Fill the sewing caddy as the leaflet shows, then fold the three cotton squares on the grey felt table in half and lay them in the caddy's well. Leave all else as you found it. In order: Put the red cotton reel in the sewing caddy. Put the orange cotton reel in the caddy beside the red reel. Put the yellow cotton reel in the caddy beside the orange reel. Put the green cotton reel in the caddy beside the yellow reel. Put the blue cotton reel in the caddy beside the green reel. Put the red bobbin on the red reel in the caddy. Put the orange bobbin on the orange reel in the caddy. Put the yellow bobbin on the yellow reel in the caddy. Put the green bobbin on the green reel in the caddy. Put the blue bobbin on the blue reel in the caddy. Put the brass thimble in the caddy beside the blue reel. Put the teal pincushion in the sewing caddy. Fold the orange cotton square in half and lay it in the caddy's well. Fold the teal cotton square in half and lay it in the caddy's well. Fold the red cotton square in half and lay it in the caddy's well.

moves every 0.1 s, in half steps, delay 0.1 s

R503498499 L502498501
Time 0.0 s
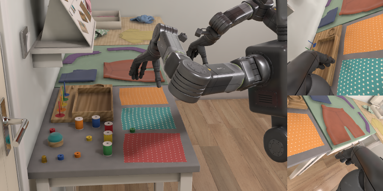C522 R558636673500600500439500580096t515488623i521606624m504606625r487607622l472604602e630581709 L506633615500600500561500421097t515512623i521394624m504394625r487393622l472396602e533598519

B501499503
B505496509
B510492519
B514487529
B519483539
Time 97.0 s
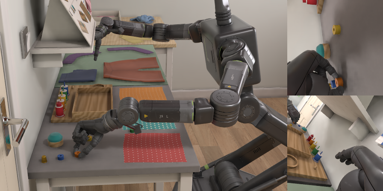C522 R437642732478582447468443425096t515488623i521606624m504606625r487607622l472604602e526630796 L448670547446571454564500424008t515469624i516437625m506456567r490459560l479460555e565632550

L499444530500506500500
L495446556500510500500e487482499
L492454581500510500500
L491462595500512500500
L489472594500512500500
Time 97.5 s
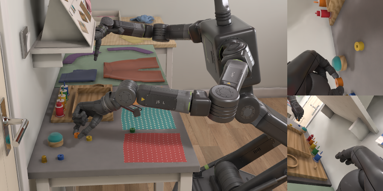C522 R437642732478582447468443425096t515488623i521606624m504606625r487607622l472604602e526631796 L446658560443570458559500419008t516469624i516438625m506456567r490459560l479460554e563628550

L488478590500512500500
L488484590500514500500
L488484592500514500500
L485486593500514500500
L482486594502514501500
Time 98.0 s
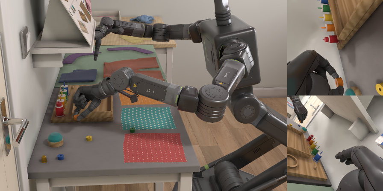C522 R437642732477582447468443425096t515488623i521606624m504606625r487607622l472604602e526631796 L443653584439570465550500413008t516469624i516438625m506456567r490459560l479460554e556630554

L481488593502514501500e452500529
L480490589500514500500
L478490588500514500500
L477492586500514500500
L474492582500514500500
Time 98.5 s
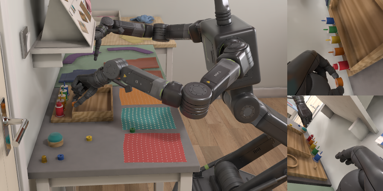C522 R437642732477582447468443425096t515488623i521606624m504606625r487607622l472604602e526630796 L437651608435571473538500408008t516469624i516438625m506456567r490459560l479460554e544630561

L472494577500512500500t499496499i500502500
L470496570500512500500
L463498561
L451498549501504503500i500504499
L449500536
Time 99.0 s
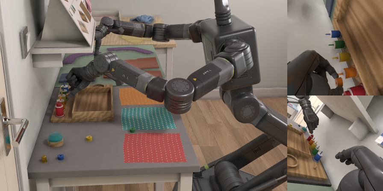C522 R437642732477582447468443425096t515488623i521606624m504606625r487607622l472604602e526630796 L428651627433571479529500404008t514469624i515437625m506456567r490459560l479460554e531631573

L458500524t501496499i501506498
L473498515500500500500t501497500i501504499m500500499r499499499
hold
L500498500
Lt500496499m500500501
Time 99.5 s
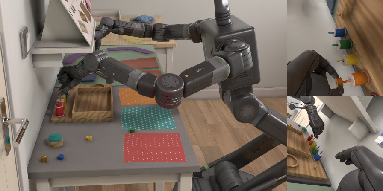C522 R437642732477582447468443425096t515488623i521606624m504606625r487607622l472604602e526630796 L420651632433571479529500404008t515469624i516438625m506456566r490458559l479460554e524630582

hold
hold
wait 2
L503498497
hold
hold
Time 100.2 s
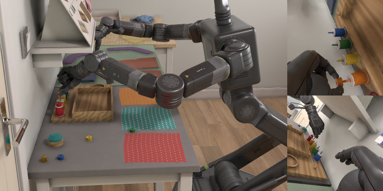C522 R437642732478582447468443425096t515488623i521606624m504606625r487607622l472604602e526630796 L420651631432571479529500404008t515469624i516438625m506456567r490458559l479460554e524631582

hold
L501498498
L501502498
L500506500
L503508499
L503508499t501496499
L503508499
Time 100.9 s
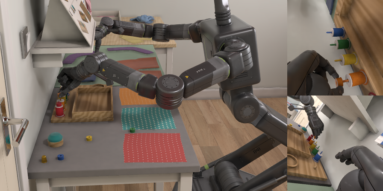C522 R437642732478582447468443425096t515488623i521606624m504606625r487607622l472604602e526630796 L420653631432571480529500404008t515469624i516438625m506456567r490458559l479460554e524631582

L503508499
L503508499
L503508499
L503510499
L503508499
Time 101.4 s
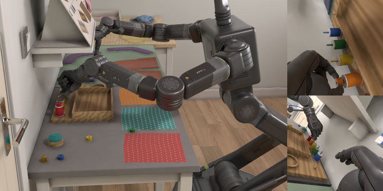C522 R437642732478582447468443425096t515488623i521606624m504606625r487607622l472604602e526630796 L420656631432571479529500404007t515469624i516437625m506456567r490458559l479460554e525633582

L503504499
hold
hold
Lt501497499i500503499
Lt500499500i500501500
Lt500501500i500499500
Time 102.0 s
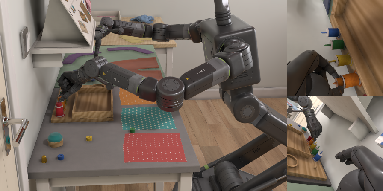C522 R437642732477582447468443425096t515488623i521606624m504606625r487607622l472604602e526630796 L420657631432571480529500404008t515469624i516437625m506456567r490458559l479460554e525633582

Lt500501500i500499500
Lt500502500i500498500
Lt500503500i500497500
Lt500505500i500496500
Li500496500m500501503r500500502l500500502
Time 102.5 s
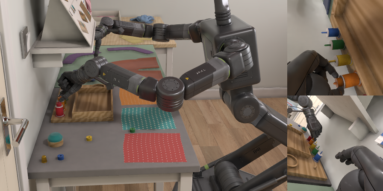C522 R437642732478582447468443425096t515488623i521606624m504606625r487607622l472604602e526630796 L420657631432571479529500404011t515471624i516435625m506456567r490458559l479460554e525633582

Lt500503500i499497500m500501505r500499503
Lm500500505r500499504
Lt500501500m500500502r500500502l500500502
Lm500500502r500500502
Lm500500502l500500502
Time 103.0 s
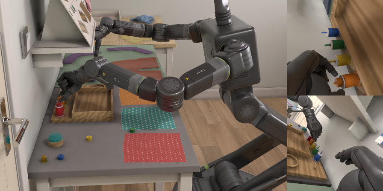C522 R437642732478582447468443425096t515488623i521606624m504606625r487607622l472604602e526630796 L420657631432571479529500404018t515475624i515430625m506457572r490458563l478460557e525633582

Lr500501501
Lr500501501
hold
L510490502r500501501l501501501
L525474508e505486487
L539464509r500501501
L550464509500498500500
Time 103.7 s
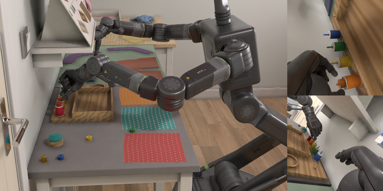C522 R437642732478582447468443425096t515488623i521606624m504606625r487607622l472604602e526630796 L423654633432571479529500404018t515476624i515430625m506457574r490459565l479461559e525632581

L553478495500496500500t500501500
L550488477500494500500
L546500454500492500500i500499500
L545504434500490500500
L545504419500490500500t500501500
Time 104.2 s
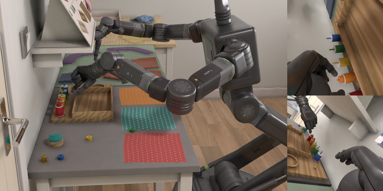C522 R437642732478582447468443425096t515488623i521606624m504606625r487607622l472604602e526630796 L435650627433570476534500406019t515476624i515429625m506457574r490460566l479461559e533631571

L544504405500492500500
L541506400501492498500
L540510398501492498500
L537508401500492500500e566486457
L533512405500492500500
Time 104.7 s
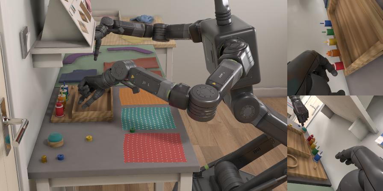C522 R437642732477582447468443425096t515488623i521606624m504606625r487607622l472604602e526630796 L445653602435571471541500409020t515477624i515429625m506457574r490460566l479461559e549631558

L532514414500492500500
L528524423500492500500
L524534434500494500500
L519544445500494500500
L517544457
